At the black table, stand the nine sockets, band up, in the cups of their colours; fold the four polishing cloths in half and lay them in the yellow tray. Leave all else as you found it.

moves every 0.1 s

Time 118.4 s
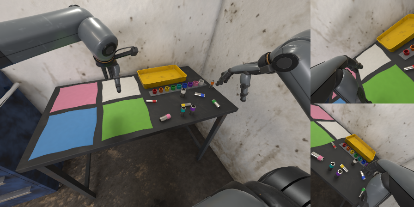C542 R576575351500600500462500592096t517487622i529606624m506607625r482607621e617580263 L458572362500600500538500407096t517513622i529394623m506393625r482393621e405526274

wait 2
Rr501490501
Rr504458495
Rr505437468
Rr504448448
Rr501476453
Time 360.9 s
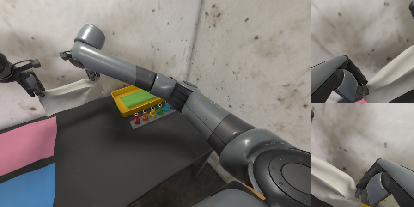C542 R424575377489599506443489581000t518533623i523547624m506547624r487548621e523564327 L384575349499599511557510419000t516468623i524452624m506453624r487453621e377534237

hold
hold
hold
hold
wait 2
R506500502 L506500502
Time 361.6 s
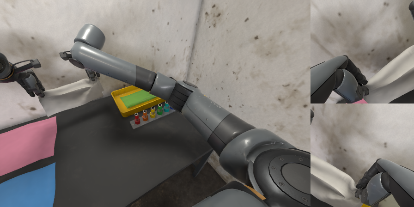C542 R424575377489599506443489581000t518533623i523547624m506547624r487548621e523564327 L385575349499599511557510419000t516468623i524452624m506453624r487453621e377534237

R513501504500501500500 L512501505
R520501508 L520501508500501501500
R525502510 L525502511
R530502512499501499500 L529502513500501500500
R533503513 L532503515
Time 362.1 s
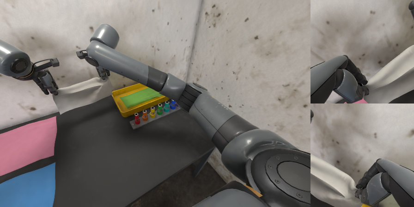C542 R436576382490599505444490582000t518533623i523547624m506547624r487548621e531567329 L397576355498599511556510418000t516468623i524452624m506453624r487453621e379534244

R534503513e528504503 L534503515500501500500e511496523
R535503513500501500500 L534503515
R535502513 L534502515500501500500
R535502513499501500500 L534503514
R534503513499501499500 L533503514500501500500
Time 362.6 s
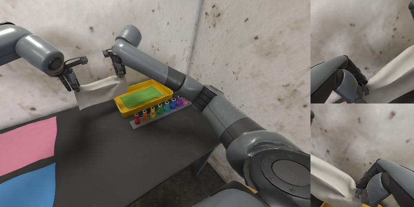C542 R455578389490599505445491583000t518533623i523547624m506547624r487548621e546570330 L415578363499599511555510417000t516468623i524452624m506453624r487453621e385534256

R534503514 L533502515
R535503513 L534503515500501500500
R535502513500501500500 L534502515500501499500
R535502513 L533502515
R534502513499501499500 L533503515500501500500
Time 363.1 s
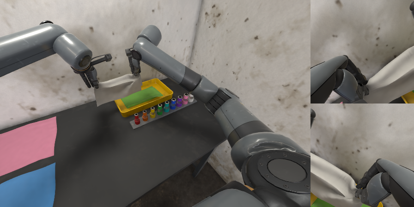C542 R473579396491599504446491584000t518533623i523547624m506547624r487548621e558573328 L433579371500599510554509416000t516468623i524452624m506453624r487453621e395534269

R534503514499501499500 L533503515
R534503514e522498495 L534502515500501500500
R534503513500501500500 L533503514500501500500
R534502512500502500500 L532503514500501500500
R531502511 L531502513500501500500
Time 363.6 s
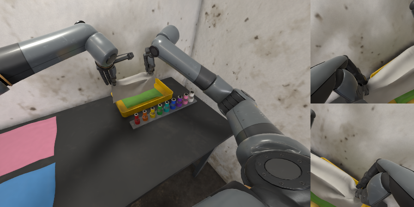C542 R491581403492600504448492585000t518533623i523547624m506547624r487548621e568572326 L451581378500600510552508415000t516468623i524452624m506453624r487453621e408535279

R530504511 L529504512
R526509509499501499500 L525508509500501499500
R522512506 L521512506
R514515501 L514515502
R508516498 L508516499
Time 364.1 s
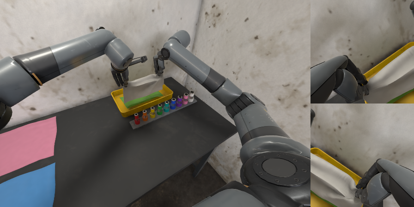C542 R503587406492600503449494586000t518533623i523547624m506547624r487548621e575574322 L462587382501600509552507415000t516468623i524452624m506453624r487453621e418537285

R504517496 L505517497
R502517496 L503518496
R501517498 L501518497
R501517499 L500517498
R499516502 L499516501
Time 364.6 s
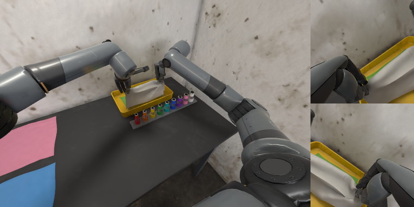C542 R504596405492600503449494586000t518533623i523547624m506547624r487548621e578578320 L463596380501600509551508415000t516468623i524452624m506453624r487453621e418541285

R497516504 L497515505
R495516508501500501500 L494515508500500501500
R494517511 L493516511501500501500
R492516512 L493516512
R492515513501500500500 L492516513501500500500
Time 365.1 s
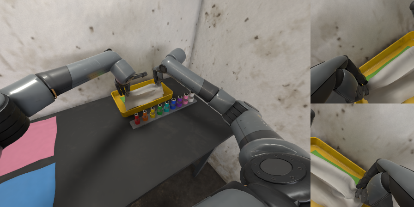C542 R501605410491600504449493586000t518533623i523547624m506547624r487548621e574581320 L460605386500600510551509415000t516468623i524452624m506453624r487453621e421545287

R492515513 L491515513501500501500
R492515513502501501500 L491515513
R491515513 L492515513501500500500
R492515514 L492514513502500500500
R491514514 L492514514
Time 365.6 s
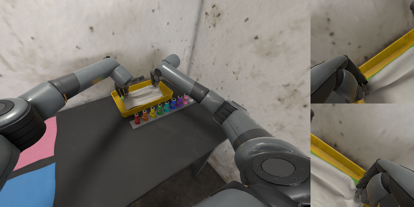C542 R496613418491599505449491586000t518533623i523547624m506547624r487548621e566582323 L455613393499599512551511415000t516468623i524452624m506453624r487453621e425551288

R492514513501500500500 L491514514
R493513512 L492512513
R493511511 L493510511
R494508508 L495508508
R496505506 L496506506
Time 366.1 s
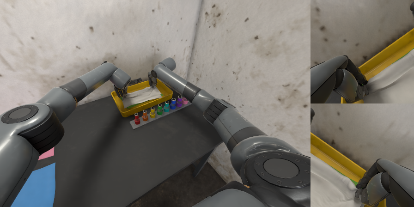C542 R493619424491599506449490586000t518533623i523547624m506547624r487548621e558582325 L452619399499599512551511415000t516468623i524452624m506453624r487453621e433556290

R498503503
hold
hold
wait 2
Rt503530487 Lt505466485r500499500
Rt501520493i499493496m500501498r499508501 Lt503477492i499508496m500499498r499491502
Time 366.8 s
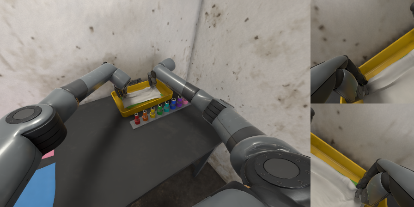C542 R492619424491599506449490586000t518533623i524547624m506547624r487548621e557582325 L451619400499599512551511415000t516468623i524452624m506453624r487452621e434556290

Rt499497500i501515502m500518501r498519502 Lt501500499i501485502m500483501r498480502
Rt498481501i503529501m500530502r497529501 Lt501518501i503469501m500471502r497471501
Rt499475501i503528500m500530500r498525499 Lt500524501i503468500m500470500
Rt499481501i502518499m500519499 Lt500520501i502479499m500481499r499489499
Rt500492500i501510499m500508499r499507498 Lt500508500r499493499
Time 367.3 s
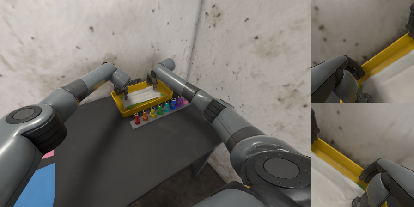C542 R492619424491599506449490586049t517513623i526577624m506580624r485579621e557582325 L451619400499599512551511415051t517487624i527419625m506420625r485423622e434556290

Rt500499500 L500500500
Ri500503500
Lm500498500
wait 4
Lm500497501
hold
R500499500 L499499500
R500495500 L499496500
R500490500499500501500 L499491500499500500500
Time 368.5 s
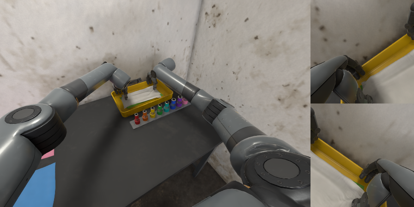C542 R492618424491599506449490586052t517513623i527581624m506581625r484581621e557582325 L451618400499599512551511415053t517488624i527419625m506419625r484419621e434556290

R500485499499499500500 L500485499
R501481497499499500500 L502481498498500499500m500501500
R503478494498500499500 L504478494498500499500
R505477491497500499500 L505477491497500499500m500502499
R506478490497500499500e511490502 L506479490497500498500
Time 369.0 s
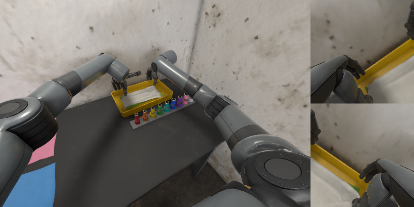C542 R493610423491600504449492586052t517513623i527581624m506581625r484581621e559578326 L452610398500600509552508415053t517488624i527419625m506418625r484419621e431551290

R505482491498500499500 L506482491
R504486493499500499500 L505487492498500499500
R503490494499499499500 L503489495
R502494497 L501494497
R501498499499500500500
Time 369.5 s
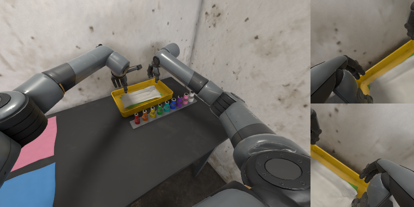C542 R496601418493600501448496585052t517513623i527581624m506581625r484581621e563575326 L455601394502600506552504415052t517488624i527419625m506419624r484419621e428547289

hold
hold
R499504499499500499500 L501504500499501499500
R499509497498500498500 L502509499498501498500
R499515496498500498500 L503515498497500498500
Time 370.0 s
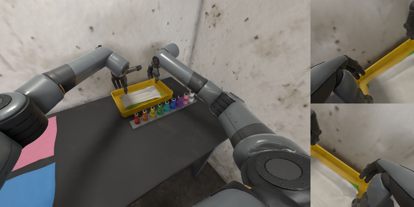C542 R496603418494600499448498586052t517513623i527581624m506581625r484581621e562576326 L455603394503600504551502414052t517488624i527419625m506419624r484419621e428548289

R499519496497500498500 L504518498497500498500
R499522495496500497500 L505522498496500498500
R499524494496500496500 L504524498495500498500
R498523494496500497500 L504523498495500497500
R499520495496500497500 L504520498496500497500
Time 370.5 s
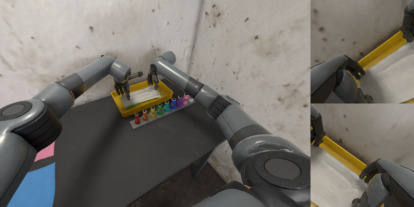C542 R495614415499600493449506586052t517513623i527581624m506581625r484581621e560579326 L457614392507600497551494414052t517488624i527419625m506419624r484419621e433554290

R499516496497500498500 L503516498497500498500
R499511497498500498500 L502511498
R500506498 L501506499
hold
hold
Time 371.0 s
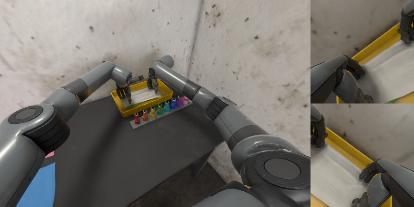C542 R495620414502599489449511585052t517513623i527581624m506581625r484581621e559580326 L459620392509599494551490414052t517488624i527419625m506419624r484419621e435557290

hold
R500500500
hold
R500501500 L500500499
L500501499
R500501499
R500501499 L500501500
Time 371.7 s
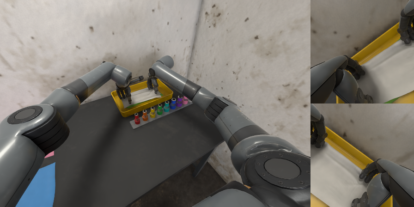C542 R495620413502599489449511585052t517513623i527581624m506581625r484581621e559580326 L459620391509599494551490414052t517488624i527419625m506419624r484419621e435557290

R500501500
R500501500 L500501500
R500501500
R500501500 L500501500
R500501500
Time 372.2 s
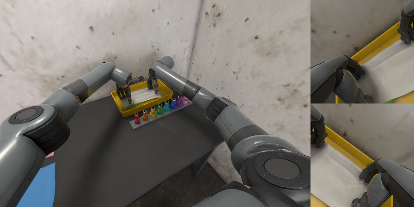C542 R495621414502599489449511585052t517513623i527581624m506581625r484581621e559580325 L459621391509599494551490415052t517488624i527419625m506419624r484419621e435557290

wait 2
L500501500
R500501499 L500502500
L500502500
R500501500 L500501500
R500501500
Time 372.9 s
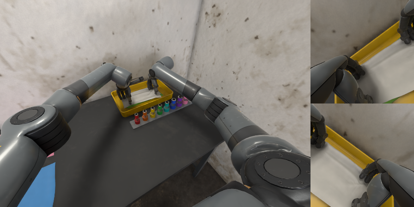C542 R495621413502599489449511585052t517513623i527581624m506581625r484581621e559580325 L459622392509599494551490415052t517488624i527419625m506419624r484419621e436557290

R500501500 L500501499
R500501501 L500501500m500499501
R499501502 L499501502
R498501503 L498501503
R498502504 L497501504
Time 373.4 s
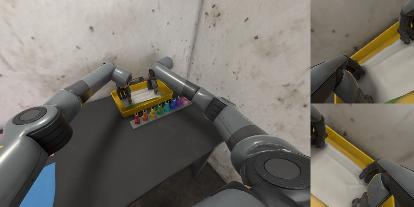C542 R495622414502599489449511585052t517513623i527581624m506581625r484581621e558580326 L458622392509599494551490414052t517488624i527419625m506420625r484419621e437558290

R497502505 L497501506
R496501506 L497501506
R496502506r500500501 L496501506m500497500
R496502505 L496501506
R497501504 L497501505
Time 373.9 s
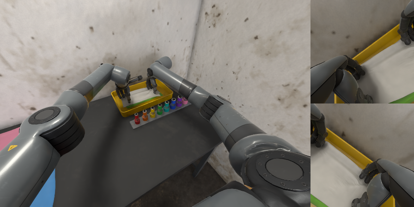C542 R493622417502599489449511585051t517513623i527581624m506579624r484580621e554579327 L457622395509599494551490414052t517488624i527419625m506420624r484419621e445558291

R497502504m500502500r500501500 Lm500497500
R498502503m500503500 L499501501m500497501
Rr500502500
Rm500503501
Rm500503501
hold
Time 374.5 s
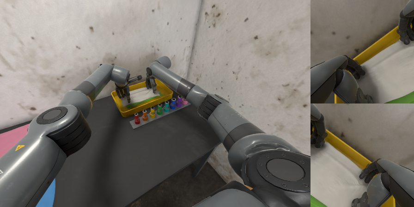C542 R492622418502599489449510585052t517513623i527581624m506581624r484581621e552578327 L456622396509599494551490414053t517488624i527419625m506418625r484419621e448558291

R500500500500500501500m500503501 L500498501
R501497500501500501500 L500494501
R503494499502500501500 L501490498501500500500m500499500
R503490498504500502500 L501485495502500501500m500501500
R504488497506500503500m500499500r500499500 L500481492503499501500m500502499
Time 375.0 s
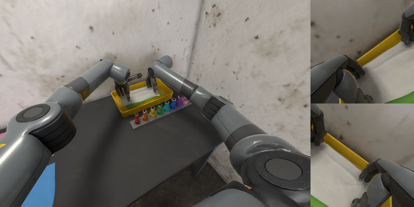C542 R493619417500600494449505586053t517513623i527581624m506583625r484582621e556579326 L456617394508600496551492414053t517488624i527419625m506417625r484419621e440556290

R507489495507500504500 L501477491503499501500
R510493494508500504500m500498499 L501478490502500501500
R511497493509500505500 L500479488502500502500
R510500493510500505500m500499500 L498480487502500501500
R510501493511500505500 L497481486502500501500
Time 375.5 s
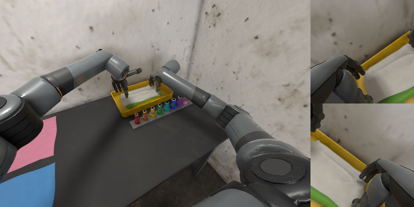C542 R498617414491599510449486585052t517513623i527581624m506581625r484581621e569585320 L456605389506600501552498415053t517488624i527419625m506419624r484419621e425548288

R508503494509500504500 L496484486
R506506496 L494486487
R503508498501500501500 L492489489500500500500
R501507499 L492493491
R500505500 L494497494
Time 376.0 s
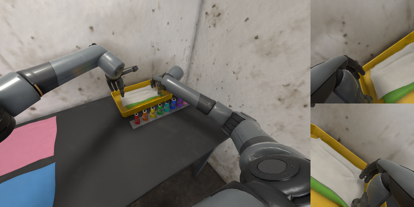C542 R500620413487598516449479584052t517513623i527581624m506581625r484581621e575589316 L453600383505600502552499415053t517488624i527419625m506419624r484419621e416544284

L498498497
R500501500
hold
hold
R500501499
R500503499
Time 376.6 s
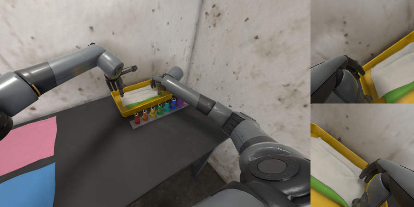C542 R500621413488598516449480584052t517513623i527581624m506581625r484581621e575590316 L452599382505600502552499415053t517488624i527419625m506419624r484419621e415543284

R499504500
hold
R499501500
R500501500
R500502500
hold
R500502501
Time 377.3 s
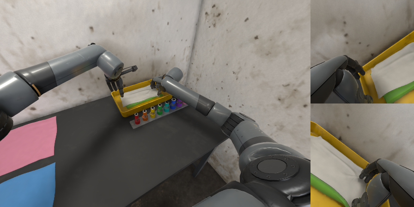C542 R499622413488598516449480584052t517513623i527581624m506581625r484581621e574590316 L452599383505600502552499415053t517488624i527419625m506419624r484419621e415543284

R500502502
R499502504
R499501506
R499501507
R499501507
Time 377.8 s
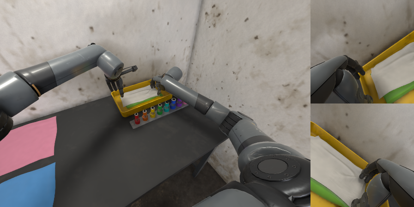C542 R499622415488598516449480584053t517511623i527581624m506581625r484581621e572589317 L452599383505600502552499415053t517488624i527419625m506419624r484419621e415543284

R500501506
R500500505t500502501
R499500505
R499501504
R499501503
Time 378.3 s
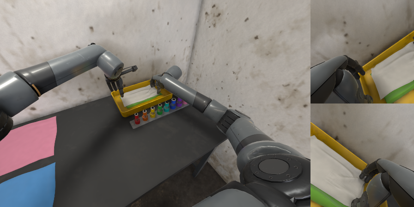C542 R499622418488598516449480584053t517512624i527581624m506581625r484581621e570589318 L452599383505600502552499415053t517488624i527419625m506419624r484419621e415543284

hold
R500501501t500502499
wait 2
Rt499502500
hold
R500497500t499501500 L500499498
R500490500 L500498494
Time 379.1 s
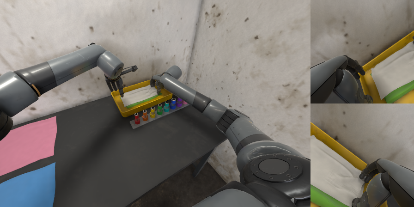C542 R499621418488598516449480584051t517514624i527581624m506581625r484581621e570588318 L452599382505600502552499414053t517488624i527419625m506419624r484419621e414543284

R499481499 L499495489
R498473497t500499500 L498493483500501501500
R498468491499501500500 L497491478500502501500
R498465485497503499500 L497490475500504500500
R497466478494505498500 L496490473500505500500e475495482
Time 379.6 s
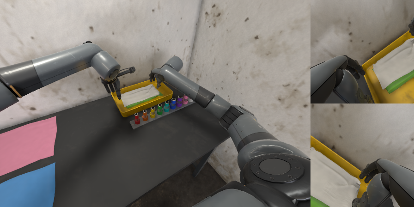C542 R498609416488598515450481585051t516513624i527581624m506581625r484581621e572585319 L451596374504600503550500413053t517488624i527419625m506419624r484419621e406540279

R497468475493506497500 L494490471500505500500e475496481
R496473471494506497500 L493491472499506500500
R494478466495506498500 L493492474499506499500
R493486463496505498500 L492495476499506500500
R492492461497505499500 L492496478500505500500
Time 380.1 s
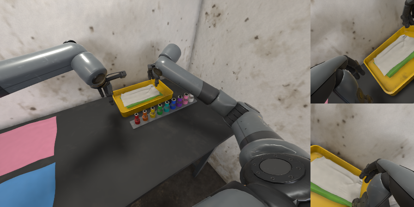C542 R496595398494600506460492591051t516513624i527581624m506581625r484581621e575582320 L447591359504600502540500408053t517488624i527419625m506419624r484419621e394538269

R491495461497505499500 L491497479500505500500
R491497460497505499500 L491497480499505500500
R491496462497504499500 L491497481499505500500
R491497466497504499500 L492497482499505500500
R493498473498503499500 L493498485500504500500
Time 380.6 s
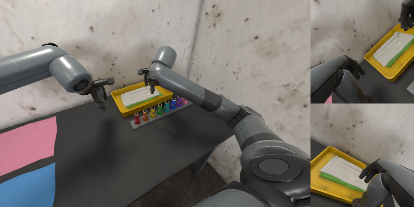C542 R491592378495600503469496595051t516513624i527581624m506581625r484581621e576584318 L443589348504600502531500405053t517488624i527419625m506419624r484419621e386536259

R495499479498503499500 L495499489
R497499486 L497499494500501499500
L499499498
hold
L501500500
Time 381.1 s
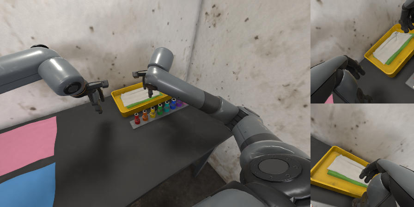C542 R490592371496600501471498596051t516513624i527581624m506581625r484581621e576585318 L441589345505600502529500404053t517488624i527419625m506419624r484419621e384536255

hold
B500500504
B500500516
B500500534
R497500499 L498500499 B500500552
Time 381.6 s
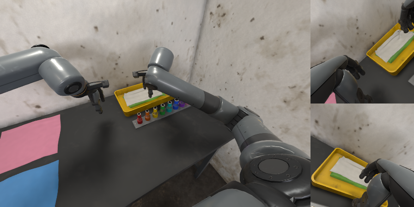C542 R490592371495600501471498596051t516513624i527581624m506581625r484581621e575585317 L441589345505600502529500404053t517488624i527419625m506419624r484419621e383536255

L496500498500500500500 B500500563
B500500568
B500500568
B499500563
B499500553
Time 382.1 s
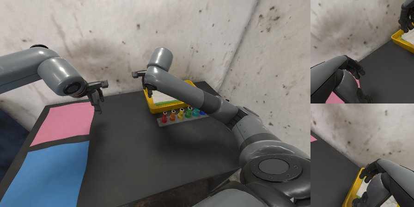C542 R489592371496600501471498596051t516513624i527581624m506581625r484581621e575585318 L441589345505600502529500404053t517488624i527419625m506419624r484419621e384536255

B499500538
L501500500 B500500521
R502500501 L502500501
R503500501e503496500 L503500502
hold
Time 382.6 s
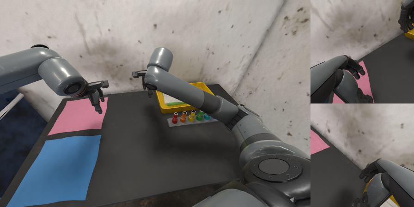C542 R490592371496600501471498596051t516513624i527581624m506581625r484581621e576584318 L441589345505600502529500404053t517488624i527419625m506419624r484419621e384536255

hold
hold
hold
hold
hold
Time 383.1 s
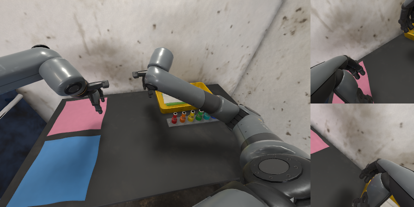C542 R490592371496600501471498596051t516513624i527581624m506581625r484581621e576584318 L441589345505600502529500404053t517488624i527419625m506419624r484419621e384536255

hold
L503501499500500497500
L508503497500499493500
L515504496499497489500
L521504494499496485500
